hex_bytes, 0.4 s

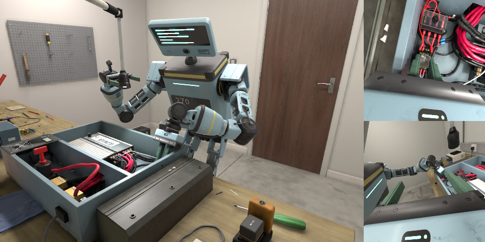R -273 159 1149, 73 7 -68, -69 11 -72, 110. L -79 416 772, -30 86 -40, -80 0 60, 21. Camera 502, 0 31 95, 100 -1 0

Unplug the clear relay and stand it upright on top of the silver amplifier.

80080080080080080000084E80077C800800800FF1
